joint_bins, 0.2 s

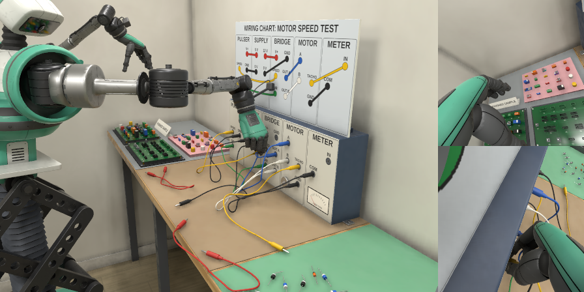R joints 96 56 -96 71 72 -87 137, 590 -441 120, 33 21 -92, -38 -86 -34, 0, tips 9 39 123, 16 58 126, 7 45 63, -10 43 56, -22 42 51. L joints 98 40 -62 108 65 -101 58, 510 113 354, 0 0 -100, -100 0 0, 96, tips 15 12 123, 21 -106 124, 4 -106 125, -13 -107 122, -28 -104 102. Torso joints 254. Base. Camera -320 -1164 510, 67 67 -31, 70 -71 -1

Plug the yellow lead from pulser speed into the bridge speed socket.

128 133 128 136 126 129 127 0 123 112 134 125 146 136 128 128 128 128 128 128 128 128 128 128 128 128 129 128 128 128 255 128 128 128 128 128 128 128 128 128 128 128 128 128 128 128 128 128 128 128
